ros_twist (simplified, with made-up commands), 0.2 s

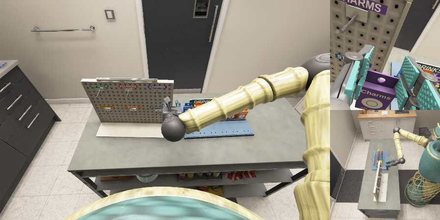R 646 -10 277, 91 3 -42, 3 -100 0, 43. Base. Camera 130 2 791, 69 2 -73, 3 -100 0

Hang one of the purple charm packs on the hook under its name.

twist: {linear: {x: -0.057, y: 0.188, z: 0.121}, angular: {x: 0.00, y: 0.06, z: -0.08}}
gripper: {position: 0.042}
cmd_vel: {linear: {x: 0.000, y: 0.000}, angular: {z: 0.00}}
